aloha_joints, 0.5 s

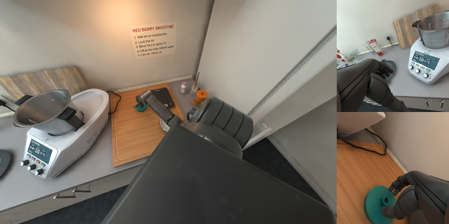R joints 11 17 10 85 7 -57 12, 554 -396 62, 9 -3 -99, 93 -36 10, 34, tips 13 16 105, 20 63 106, 5 62 106, -8 34 56, -18 33 50. L joints 71 67 -59 87 89 -67 13, 575 362 352, -7 -24 -97, -99 15 4, 78, tips 12 6 105, 17 -85 105, 3 -85 105, -11 -85 102, -24 -85 87. Torso joints 941. Base. Head -57 54. Camera 94 -61 692, 32 -50 -81, -84 -55 0
[1.247, 1.173, -1.023, 1.517, 1.547, -1.167, 0.222, 0.97, 0.012, 0.006, 0.105, 0.017, -0.085, 0.105, 0.003, -0.085, 0.105, -0.011, -0.085, 0.102, -0.024, -0.085, 0.087, 0.194, 0.304, 0.167, 1.485, 0.120, -0.994, 0.218, 0.42, 0.013, 0.016, 0.105, 0.020, 0.063, 0.106, 0.005, 0.062, 0.106, -0.008, 0.034, 0.056, -0.018, 0.033, 0.050, 0.941, 0.000, 0.000, 0.000, -0.991, 0.935]

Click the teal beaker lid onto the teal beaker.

[1.247, 1.171, -1.023, 1.516, 1.547, -1.167, 0.222, 0.97, 0.012, 0.006, 0.105, 0.018, -0.085, 0.105, 0.003, -0.085, 0.105, -0.011, -0.085, 0.102, -0.024, -0.085, 0.087, 0.195, 0.298, 0.163, 1.446, 0.114, -0.955, 0.218, 0.20, 0.013, 0.025, 0.105, 0.020, 0.053, 0.106, 0.006, 0.053, 0.106, -0.008, 0.034, 0.055, -0.018, 0.033, 0.049, 0.941, 0.000, 0.000, 0.000, -0.990, 0.935]
